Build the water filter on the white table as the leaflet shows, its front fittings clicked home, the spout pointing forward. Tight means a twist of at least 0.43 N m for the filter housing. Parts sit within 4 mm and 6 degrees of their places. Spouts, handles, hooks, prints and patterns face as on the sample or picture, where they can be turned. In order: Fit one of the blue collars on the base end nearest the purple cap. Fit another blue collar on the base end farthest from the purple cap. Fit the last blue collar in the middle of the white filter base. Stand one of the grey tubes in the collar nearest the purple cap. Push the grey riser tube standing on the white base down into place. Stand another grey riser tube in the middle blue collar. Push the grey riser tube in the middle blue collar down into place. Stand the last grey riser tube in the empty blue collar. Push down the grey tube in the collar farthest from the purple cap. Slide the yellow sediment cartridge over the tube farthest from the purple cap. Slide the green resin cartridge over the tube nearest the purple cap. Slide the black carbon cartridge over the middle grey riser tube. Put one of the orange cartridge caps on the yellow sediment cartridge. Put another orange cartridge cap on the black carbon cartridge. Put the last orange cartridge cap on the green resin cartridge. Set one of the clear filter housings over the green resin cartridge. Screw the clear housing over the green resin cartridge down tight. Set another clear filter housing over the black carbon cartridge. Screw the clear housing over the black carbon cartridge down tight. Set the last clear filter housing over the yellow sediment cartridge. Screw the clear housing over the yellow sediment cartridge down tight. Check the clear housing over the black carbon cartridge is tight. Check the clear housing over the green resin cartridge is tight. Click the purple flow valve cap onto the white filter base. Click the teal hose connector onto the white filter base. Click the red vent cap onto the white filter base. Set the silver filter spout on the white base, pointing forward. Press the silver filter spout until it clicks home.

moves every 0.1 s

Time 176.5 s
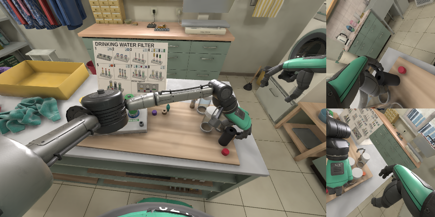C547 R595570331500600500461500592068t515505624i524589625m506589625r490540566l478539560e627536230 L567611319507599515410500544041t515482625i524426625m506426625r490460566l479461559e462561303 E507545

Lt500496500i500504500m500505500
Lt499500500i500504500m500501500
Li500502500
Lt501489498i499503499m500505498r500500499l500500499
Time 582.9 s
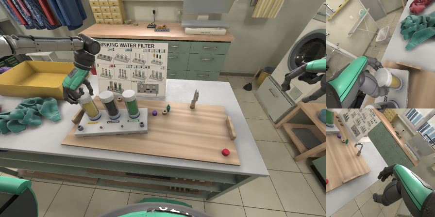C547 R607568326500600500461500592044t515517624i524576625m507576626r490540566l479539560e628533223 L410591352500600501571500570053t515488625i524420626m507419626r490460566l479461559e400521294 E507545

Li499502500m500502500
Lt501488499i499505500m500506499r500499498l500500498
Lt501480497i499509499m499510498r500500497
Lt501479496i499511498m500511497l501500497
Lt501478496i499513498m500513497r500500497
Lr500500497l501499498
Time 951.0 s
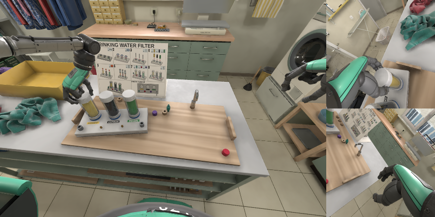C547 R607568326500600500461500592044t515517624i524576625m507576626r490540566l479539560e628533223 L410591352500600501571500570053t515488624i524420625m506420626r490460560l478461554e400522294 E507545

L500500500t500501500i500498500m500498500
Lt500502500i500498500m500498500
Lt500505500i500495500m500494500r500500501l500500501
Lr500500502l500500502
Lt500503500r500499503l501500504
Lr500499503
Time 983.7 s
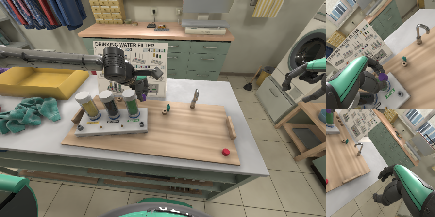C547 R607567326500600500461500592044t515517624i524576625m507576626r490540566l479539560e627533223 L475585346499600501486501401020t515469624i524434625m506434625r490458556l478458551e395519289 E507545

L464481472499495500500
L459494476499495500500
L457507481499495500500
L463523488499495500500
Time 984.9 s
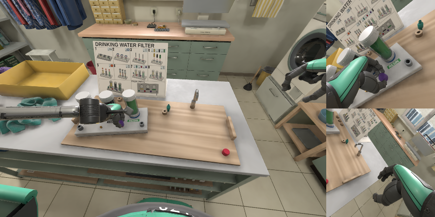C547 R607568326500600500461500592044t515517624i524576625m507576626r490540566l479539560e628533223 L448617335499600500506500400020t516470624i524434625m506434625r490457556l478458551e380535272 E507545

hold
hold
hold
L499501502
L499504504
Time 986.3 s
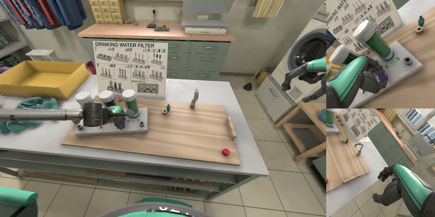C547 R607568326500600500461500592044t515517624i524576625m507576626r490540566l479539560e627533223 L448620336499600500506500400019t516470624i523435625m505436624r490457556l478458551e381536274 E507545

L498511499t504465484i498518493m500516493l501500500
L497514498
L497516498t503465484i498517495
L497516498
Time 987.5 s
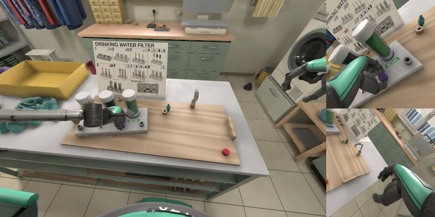C547 R607567326500600500461500592044t515517624i524576625m507576626r490540566l479539560e628533223 L448621336499600500506500400024t517472624i524433625m505434624r490457556l478458551e381536274 E507545

L500488500t499507500i500494500m500492501r500502503l500502502
L501477499m501493501r500501503l501502503
L511471494500498500500t499504500i500497500m501496501r500502507l501502505
L523472487500495500500t499499500i499502500m501502501r500501508l501501507
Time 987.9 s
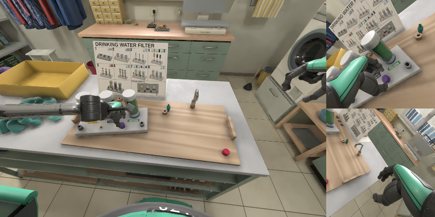C547 R607567326500600500461500592044t515517624i524576625m507576626r490540566l479539560e628533223 L452611334500600500508500400036t516478624i524428625m506427625r490459561l479461555e380535272 E507545

L535479483500494500500t500494499i499502500m500501500r500501506
L542486482499494500500t500486497i499506499m500505499r500500501l500500501
L547491485499494501500t500499500i500501500m500501500r500500501l500500501e536494545
L548494489500493501500t500494499i500504499m500505499r500500499l500500499e546496547
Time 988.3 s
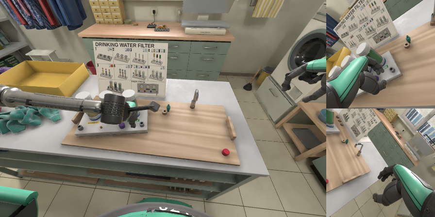C547 R607568326500600500461500592044t515517624i524576625m507576626r490540566l479539560e628533223 L470605327499600500518500402024t515470623i523432625m506430625r490459565l479461559e391533287 E507545

L549497497500493500500t500507502i501498501m500500501r500500501l500500501e551499543
L549500505499494500500e553501537
L546501516500494500500i500498501
L542502525500494500500
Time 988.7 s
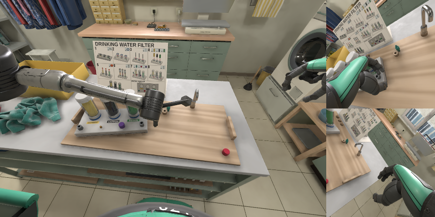C547 R607567326500600500461500592044t515517624i524576625m507576626r490540566l479539560e627533223 L491605332499600500528500404030t515475625i524431626m506431626r490459566l478461559e413533303 E507545

L535503534500494500500
L528504541500494500500
L521506546501494499500e529504507
L515508548501494499500e527504505
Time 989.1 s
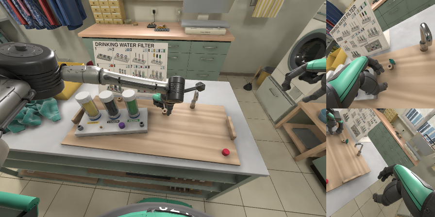C547 R607568326500600500461500592044t515517624i524576625m507576626r490540566l479539560e627533223 L502607349499600499537500407030t515476625i524431626m506431626r490459566l478461560e429536309 E507545

L510509545501496500500e522506503
L506511540501498500500e518509502
L503512530e513508501
L501513519
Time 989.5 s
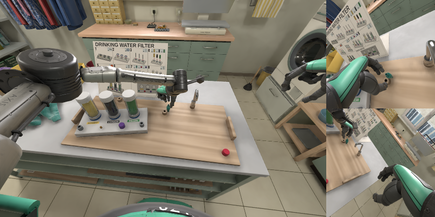C547 R607568326500600500461500592044t515517624i524576625m507576626r490540566l479539560e627533222 L505612364499600499540500408030t515476625i524431626m506431626r490459566l478461560e439539310 E507545

L499508510
hold
hold
L499500500500500500500
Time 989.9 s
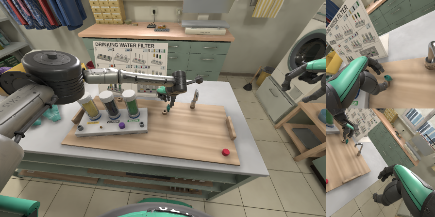C547 R607568326500600500461500592044t515517624i524576625m507576626r490540566l479539560e628533223 L505613366499600500539500408030t515476625i524431626m506431626r490459566l478461560e440541310 E507545

hold
L500501500
L500506502501499500500
L500512504501499499500
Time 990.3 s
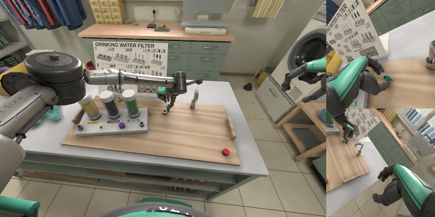C547 R607568326500600500461500592044t515517624i524576625m507576626r490540566l479539560e628533223 L505615367499600500540501408030t515476625i524431626m506431626r490459566l478461560e440541310 E507545

L500515503
L499515502
L500515500
L500514500
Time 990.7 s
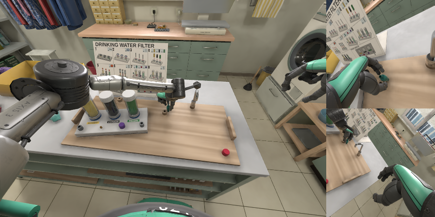C547 R607568326500600500461500592044t515517624i524576625m507576626r490540566l479539560e628533223 L505622367500600500540500408030t515476625i524431626m506431626r490459566l478461560e442545309 E507545

L500508500
hold
hold
Lt500496500i500504500m500503500
Lt500493500i500506500m500506500
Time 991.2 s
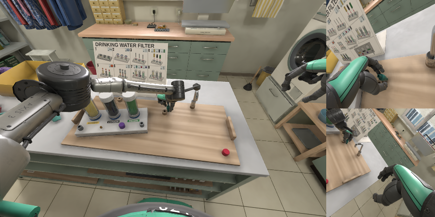C547 R607568326500600500461500592044t515517624i524576625m507576626r490540566l479539560e628533223 L505623367500600501540501408027t515474625i524433626m506432626r490459566l478461560e442546309 E507545

Li500506500
Lt500494500i500506500m500506500
Lt500495500i500506500m500506500
Lt499495500i500506500m500506500
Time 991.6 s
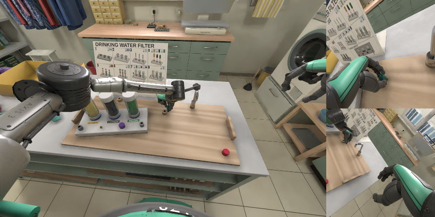C547 R607568326500600500461500592044t515517624i524576625m507576626r490540566l479539560e628533223 L505623367500600501540501408015t516469625i524439626m506439626r490459566l478461560e442546309 E507545

Lt500498499i500502499m500501499
Lt500491497i499504498m500503498r500500499l501500499
Lt501484494i499506497m500506496r500500497l501500497
Lt502481493i498508497m500508496
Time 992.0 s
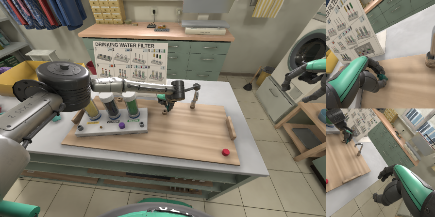C547 R607568326500600500461500592044t515517624i524576625m507576626r490540566l479539560e628533223 L505623367500600501540501408012t515467624i524440625m506439625r490459564l479461558e442546309 E507545

L500499500r500500497
L500491500t501483494i498509497m499509496r500500497l501500497
L500482500t501484495e498488502
L500479500r500500497
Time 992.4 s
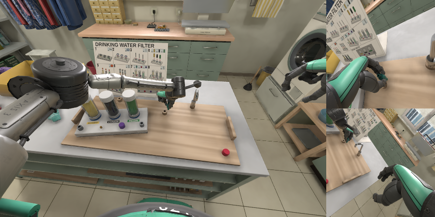C547 R607568326500600500461500592044t515517624i524576625m507576626r490540566l479539560e628533223 L505618367500600501540501408012t516466624i523440625m506439625r490460561l479461555e441544310 E507545

L499480500r500499497l500500498
L500488500
L500496500
Lm500508497r500499498l500499499
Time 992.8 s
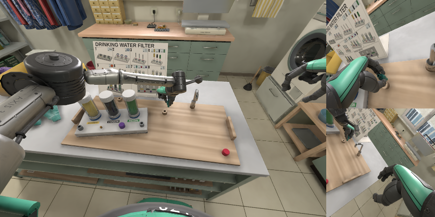C547 R607568326500600500461500592044t515517624i524576625m507576626r490540566l479539560e628533223 L505614367500600501540501408012t516467624i523440625m506439625r490459558l479461553e440541310 E507545

hold
hold
Lr499499498l500499499
L498491499
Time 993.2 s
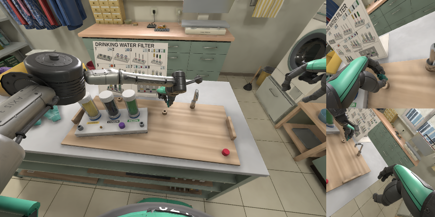C547 R607568326500600500461500592044t515517624i524576625m507576626r490540566l479539560e627533223 L505614367500600501540500408012t516467624i523440625m506439625r490458556l478459552e440541310 E507545

L496477497
L491465491500501500500
L483460484500502500500e473477497
L475462477500502500500e466476494
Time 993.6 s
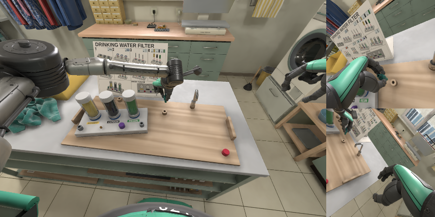C547 R607568326500600500461500592044t515517624i524576625m507576626r490540566l479539560e627533223 L500600362500600501539501408012t516467624i523440625m506439625r490457556l478459551e432535309 E507545

L470466473500502500500
L466473471500502500500
L462476471500502500500
L459480472500502501500
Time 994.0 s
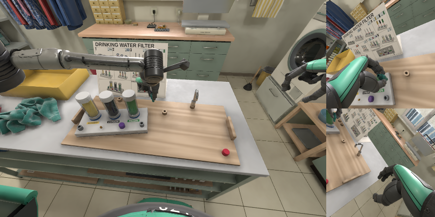C547 R607568326500600500461500592044t515517624i524576625m507576626r490540566l479539560e627533223 L485588350501600502536502407012t516467624i523440625m506439625r490457556l478459551e414528303 E507545

L458484473e457492475
L456486474499502500500e455494469
L454488476499502500500e455499464
L452491478499502500500e456504459
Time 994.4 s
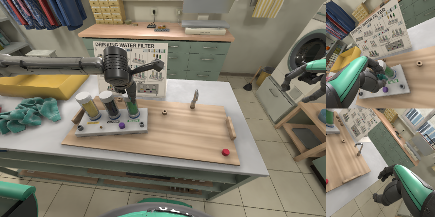C547 R607568326500600500461500592044t515517624i524576625m507576626r490540566l479539560e628533223 L466582339501600502533502406012t516466624i523440625m506439625r490457556l478459551e395526290 E507545

L452491481e459507454
L451493484500502501500e463510450
L450495486500502501500e467513445
L449497489500502500500
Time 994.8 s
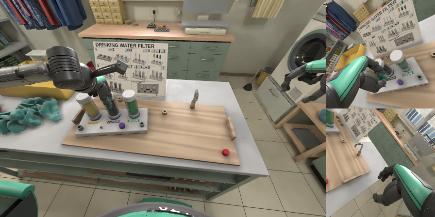C547 R607568326500600500461500592044t515517624i524576625m507576626r490540566l479539560e628533223 L444580332501600502531502405012t516466624i523440625m506439625r490457556l478459551e378530268 E507545

L449499492
L449503495500501500500
L449507498500502500500e493516447
L450512501
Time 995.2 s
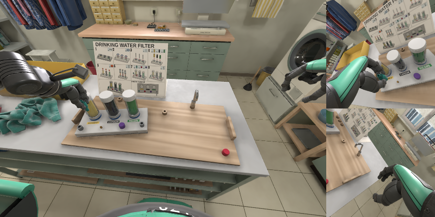C547 R607568326500600500461500592044t515517624i524576625m507576626r490540566l479539560e628533223 L422582331501600502528502404012t516466624i523440625m506439625r490457556l478459551e371537243 E507545

L453518503500502500500
L457525504
L462533504501501500500
L471538504501502500500e502505488
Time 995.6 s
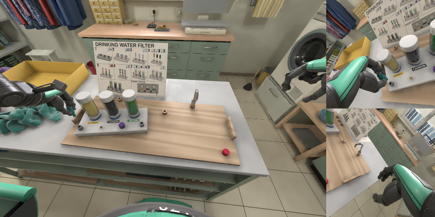C547 R607568326500600500461500592044t515517624i524576625m507576626r490540566l479539560e628533223 L403594332502600503526502403012t516466624i523440625m506439625r490457556l478459551e372539231 E507545

L481539503
L489535502501501500500
L495529501
L499518500
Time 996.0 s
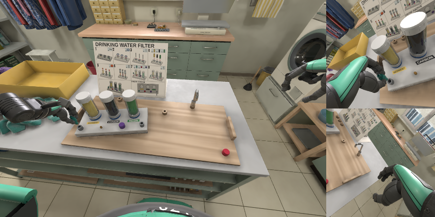C547 R607568326500600500461500592044t515517624i524576625m507576626r490540566l479539560e628533223 L399608333501600503524503403012t516466624i523440625m506439625r490457556l478459551e372540230 E507545

L501508500
L500501500
hold
hold
L500502499
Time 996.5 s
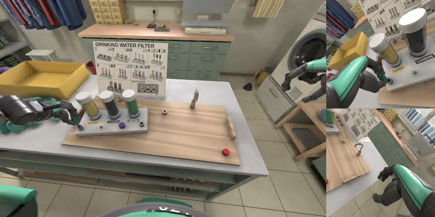C547 R607568326500600500461500592044t515517624i524576625m507576626r490540566l479539560e628533223 L399609333501600503524503403012t516466624i523440625m506439625r490457556l478459551e372540231 E507545

L500504497
L500505498
L501505499
L501505500
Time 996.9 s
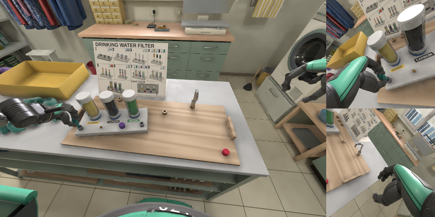C547 R607568326500600500461500592044t515517624i524576625m507576626r490540566l479539560e628533223 L399612332501600503524503403012t516466624i523440625m506439625r490457556l478459551e372540231 E507545

L500505500
hold
hold
hold
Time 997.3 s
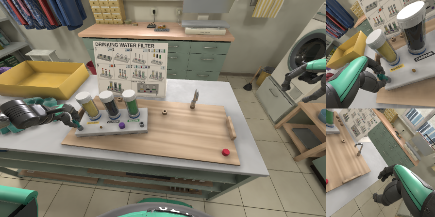C547 R607568326500600500461500592044t515517624i524576625m507576626r490540566l479539560e628533223 L399613332501600503524503403012t516466624i523440625m506439625r490457556l478459551e372540232 E507545

L500504500t502475490i498514495m500513494r500500501l500499500
L500509500t503466484i497518493m499517492
L500512499r500499500
L499514499m499517492
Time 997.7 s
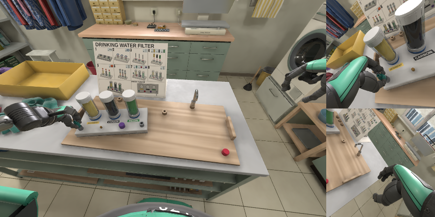C547 R607568326500600500461500592044t515517624i524576625m507576626r490540566l479539560e627533223 L399616332501600504524504403010t515465624i524441625m505440625r490457556l478458551e371540233 E507545

L498513500
L497515498
L497518498t504466484
L497520498
